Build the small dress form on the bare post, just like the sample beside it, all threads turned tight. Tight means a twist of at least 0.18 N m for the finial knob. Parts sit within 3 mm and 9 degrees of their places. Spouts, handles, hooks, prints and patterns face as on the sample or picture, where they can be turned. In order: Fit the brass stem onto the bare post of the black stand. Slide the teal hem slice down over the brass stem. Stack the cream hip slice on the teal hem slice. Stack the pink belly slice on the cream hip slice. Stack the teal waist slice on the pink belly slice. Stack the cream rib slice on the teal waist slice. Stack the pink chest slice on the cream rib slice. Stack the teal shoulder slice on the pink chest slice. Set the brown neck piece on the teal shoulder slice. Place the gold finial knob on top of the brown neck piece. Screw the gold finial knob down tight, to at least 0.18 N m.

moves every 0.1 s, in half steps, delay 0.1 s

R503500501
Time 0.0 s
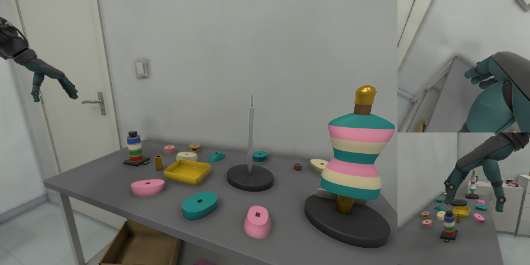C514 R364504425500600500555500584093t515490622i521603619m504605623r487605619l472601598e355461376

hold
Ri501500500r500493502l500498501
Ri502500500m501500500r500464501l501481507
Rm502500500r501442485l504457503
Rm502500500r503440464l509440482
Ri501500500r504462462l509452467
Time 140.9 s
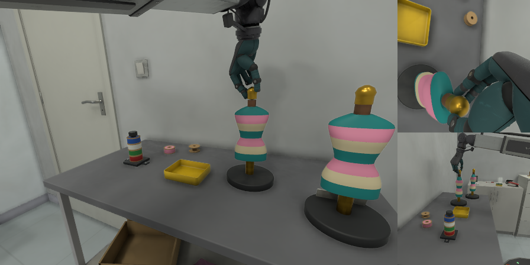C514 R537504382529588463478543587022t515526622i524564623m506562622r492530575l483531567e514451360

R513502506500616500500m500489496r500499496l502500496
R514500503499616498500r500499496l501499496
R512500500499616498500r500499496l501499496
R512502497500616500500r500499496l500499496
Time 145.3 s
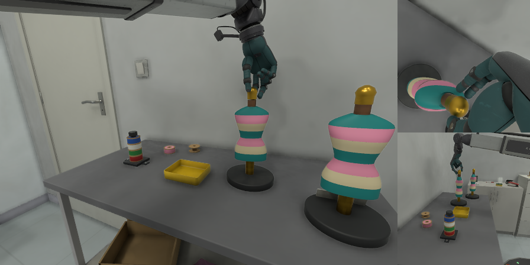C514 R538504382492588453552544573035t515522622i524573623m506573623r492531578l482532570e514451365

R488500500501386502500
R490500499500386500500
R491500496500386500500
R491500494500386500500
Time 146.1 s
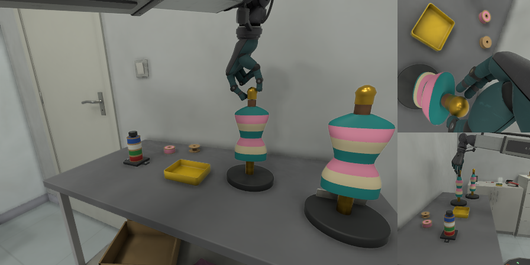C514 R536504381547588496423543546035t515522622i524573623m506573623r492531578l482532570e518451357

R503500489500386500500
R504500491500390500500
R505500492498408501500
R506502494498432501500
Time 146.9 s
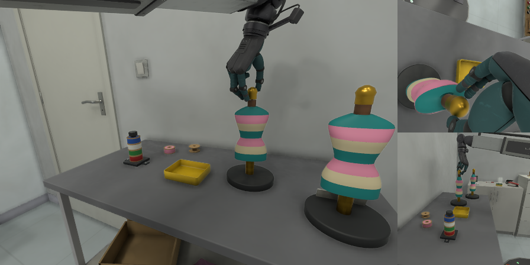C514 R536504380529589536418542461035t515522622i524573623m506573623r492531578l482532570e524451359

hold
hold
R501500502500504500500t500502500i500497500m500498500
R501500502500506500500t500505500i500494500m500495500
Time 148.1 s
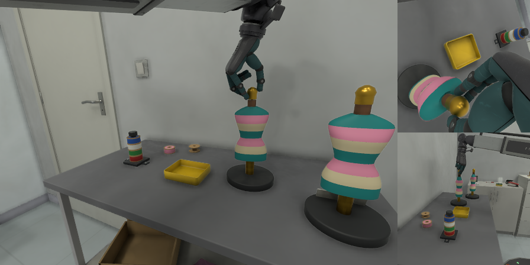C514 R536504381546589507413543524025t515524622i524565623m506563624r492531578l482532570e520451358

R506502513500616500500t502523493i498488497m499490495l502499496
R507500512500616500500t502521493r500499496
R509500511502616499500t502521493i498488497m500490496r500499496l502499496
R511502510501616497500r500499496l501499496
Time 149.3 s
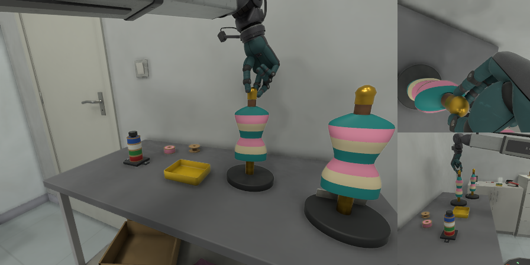C514 R538504381467588466584544531021t514525622i524563623m506562623r492528567l483530558e516451368

R507500489498616501500
R504500488498616501500
R503500489498616501500
R500500488498616501500
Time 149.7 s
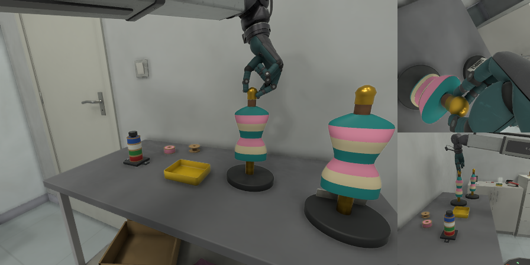C514 R539504380453588502580543458021t514525622i524562623m506561623r492528565l483531557e521451370

R496500490498616501500
R494500490499618503500
R493500493499616503500
R490500495499616503500
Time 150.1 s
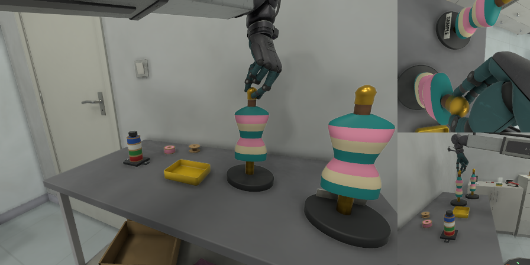C514 R538505380470588536522543412021t513525622i524562623m505562623r492528565l483531557e526451368

R489500497501616502500
R490500499501612502500t505522492m500492496r499501498l500501500
R491500501499588503500
R494500502499562503500
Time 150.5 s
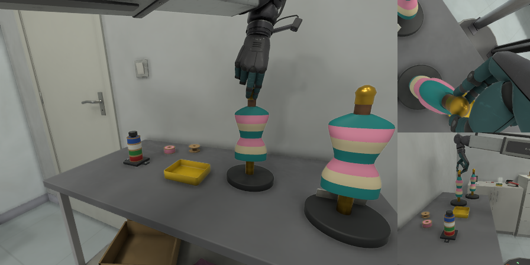C514 R537505380503589546456543421021t513526622i524563623m505562622r492529565l483531557e526451363

R497500502501532502500
hold
hold
R500500500501502502500t503517495i498491498m500494498
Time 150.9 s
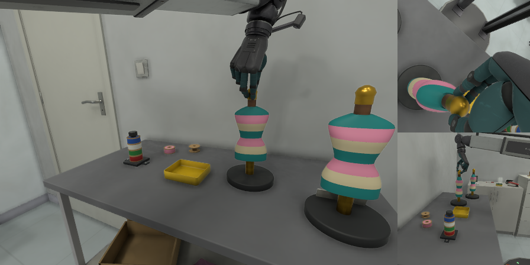C514 R537505380510589545445542428021t514526622i524563623m505562622r492529564l483532557e526451362

R500500500501504502500t501506498i499497499m500498499
R500500500500500500500t500499500i500500499m500501500r500499500
R501500502502492499500i500501500r500499500
R503500501502476499500m500501500r500500499
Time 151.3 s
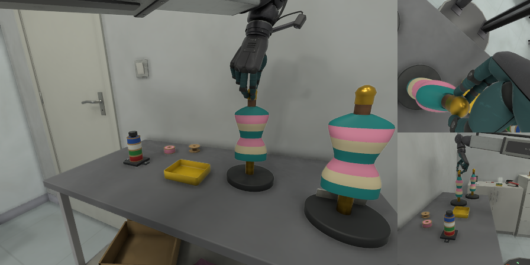C514 R537505380509589546445543428025t514524622i524564623m505563623r492528565l483532557e526451362

R504500500500456500500t500499500i500501500m500501500r500501500
R507500500500426500500t500498500i500503500m500504500l500500501
R511500503500402500500t500495500i500507500m500508500r500500503l500500502
R512500504500390500500t500497500i500507500r500499505l500500507
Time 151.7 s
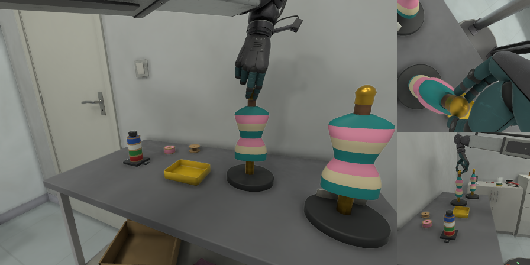C514 R537504380486588545485543411031t514522622i524568623m505568623r492529566l483532557e527451365

R511500507500386500500t501499500m501505500r500499506l500499508
R510500508500386500500t501502500r499502508l500500506
R508500509499386498500
R505502511499386498500r500502504l500501502
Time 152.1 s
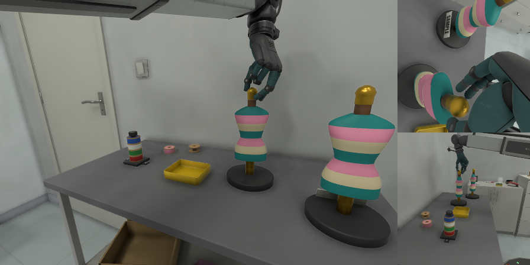C514 R539504380457588521555544429036t515521622i524573623m506572623r491530575l482531565e524451370

R503500512502384499500t500501500r500501503l500501506
R502500511502386499500r500501502
R500500512502386499500
R496500512500386500500
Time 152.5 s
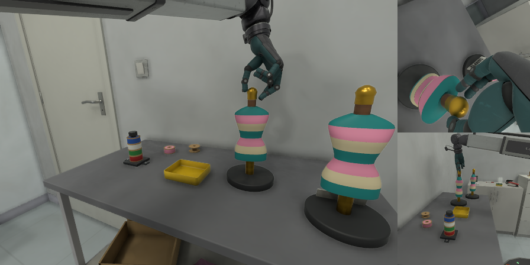C514 R539505381455588483589544492035t515522622i524573623m506572623r491531578l482532570e519451370

R493500511500386500500i499500500
R492500510502386499500
R493500507502386499500
R492500505501386502500
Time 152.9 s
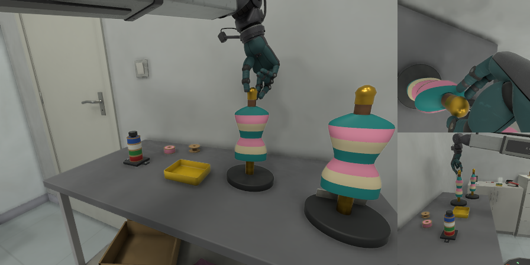C514 R538504382482588456566544561035t515522622i523573623m506572623r491531579l482532570e514451367

R489502502501386502500
R488502500501386502500
R490500499500386500500
R491500496500386500500
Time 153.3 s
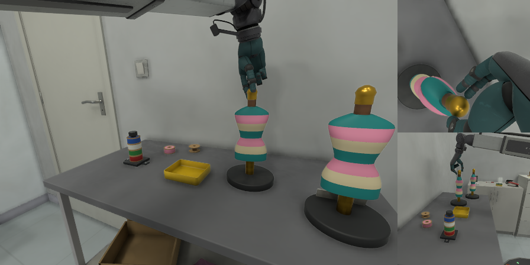C514 R537505382520588457500544590035t515522622i523573623m506572623r491531579l482532570e514451362

R491500494501386502500
R493500493501386502500
R495502492500384500500
R498502489500386500500
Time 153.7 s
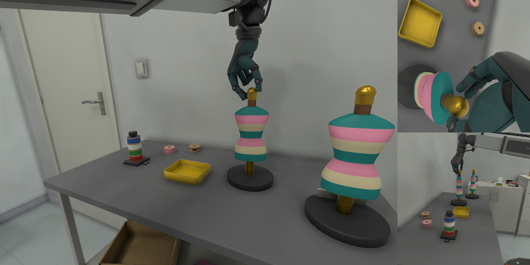C514 R536504382545588486434543561035t515522622i523573623m506572623r491531579l482532570e516451358

R500502488498386501500
R503500489498386501500
R504500491498390501500
R505500492498408501500
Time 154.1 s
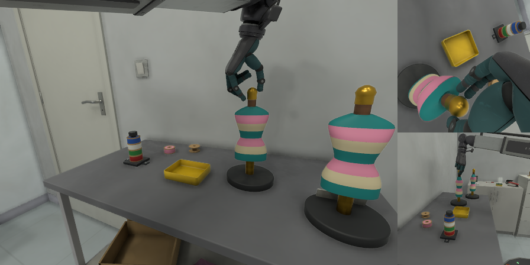C514 R536504381541588524410543494035t515522622i523573623m506572623r491531579l482532570e522451358

R506502494498432501500
R505502497498458501500
R503500498498476501500
hold
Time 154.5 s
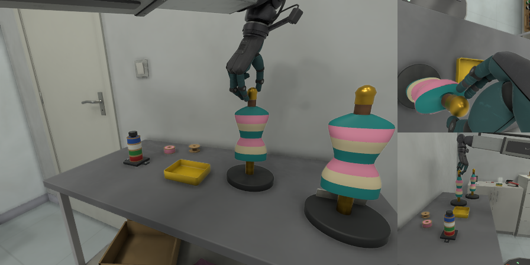C514 R536505380529589536418542462035t515522622i523573623m506572623r491531579l482532570e524451359

hold
hold
R501500502499502498500t500504500i500497500m500497500
R498500501499506498500t500505500i500496500m500496500
R498500501500508500500t500505500i500496500m500496500
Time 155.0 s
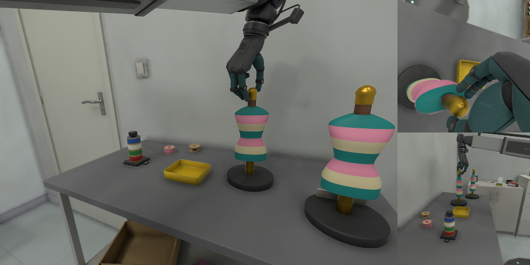C514 R536504380530589536418543462032t515524622i523571623m506571623r491531579l482532570e524451360

R499500503500510500500t500500499i500496500m500496500
R499500503500520500500t500500499i500496500m500496500
R498502504500536500500i500496500m500496500
R497500507500568500500i500496500m500496500
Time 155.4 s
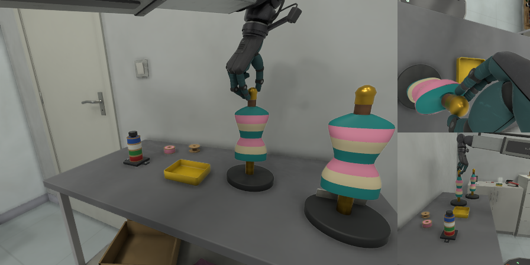C514 R536504380534589532414543472027t515523622i523566623m506566623r491531579l482532570e523451359

R497500511500598500500i500495499m500496500
R499500513500612500500i500501500m500498500
R501500513500614500500t501508498i499496499m500497498r500500498l500500499
R504500514502616499500t502516496i499492498m499493497r500499496l501500497
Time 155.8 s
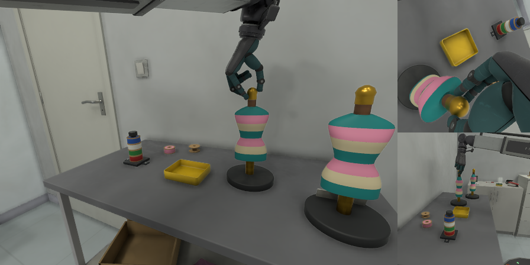C514 R536505381546589502416543533026t515523622i524565623m506564623r491531579l482532570e519451358

R507500512502616499500t502521494i498488497m499490496l502499496
R508500509502616499500r500499496l502499496
R510502508500616500500i498488497r500499496l501499496
R511502507500616500500t501516495i498489498m500492497r500499496l501499496
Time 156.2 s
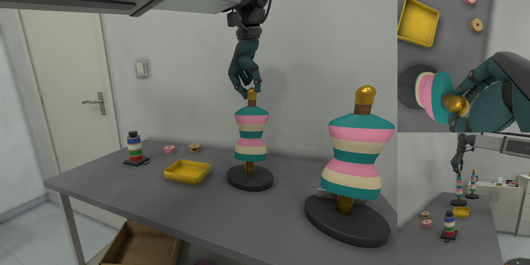C514 R537504382533588467468544584022t515526621i524564623m506562622r492530575l483531565e515451360

R512502504500616500500t502519494i498488497r500499496l501499496
R513502501499616498500t502520493m500491496r500499496l501500496
R513502499499616498500r500499496
R512502497499616498500r500499496l500500498
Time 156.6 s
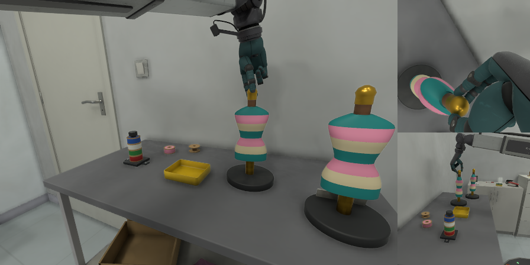C514 R538505382497588452541544579022t514526622i524563623m506562622r492529570l484530560e514451365

R511500495500616500500m500492497r500499496l500500498
R509500492500616500500
R508502490499616498500t502517495i499490498m500493498r500500496l500501499
R505502490497616499500t502514496i499492498m500495498
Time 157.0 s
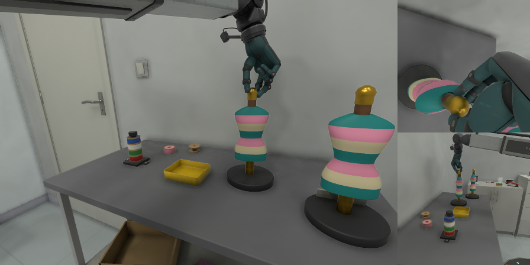C514 R538505381463588470587544522022t514526621i524563623m506562622r492528567l483530557e518451369

R504502488498616501500t502515496i498491498m500494498
R501502487500616500500t502517495i498490498m500493497r500501497
R498500489500616500500t503520493i498490497m499492497
R494500490498616501500t503522493i498489497
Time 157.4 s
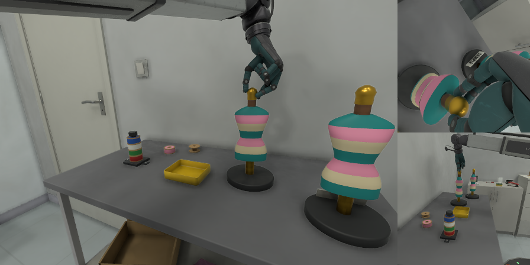C514 R539505380454588507575543450022t514525622i524562623m507562622r492529564l483531556e522451369

R492502491499616503500t503518495i498491498m500494498
R491502494499616503500t503520493i498489497m500493497
R490500495498616501500t503521493
R489502497498616501500
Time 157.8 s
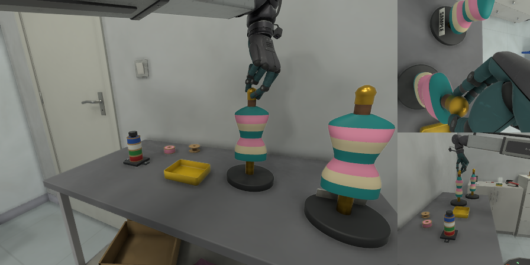C514 R538505380474588539513543411021t514525622i524563623m506561622r492529564l483531556e526451367

R490502499501612502500
R491500501501588502500
R494500502501560502500
R497500502500532500500
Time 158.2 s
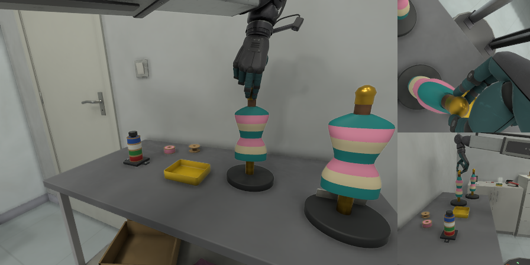C514 R537505380505589546452543424021t514525622i525562623m506561622r492529564l483531556e526451362

hold
hold
hold
R501500502501502502500t502511497i499495499m500497499r500500499
